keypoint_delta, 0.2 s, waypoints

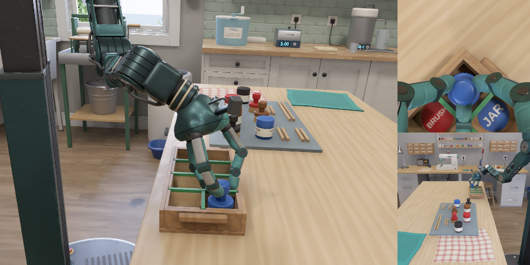R 51 301 540, 34 86 -37, -93 25 -26, 23, tips 0 -20 152, 17 10 152, -17 10 152. Base. Camera 1251, 2 35 93, 100 -4 0

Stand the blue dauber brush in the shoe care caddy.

R500505501486504494514496502t500509496i490491494m509493495
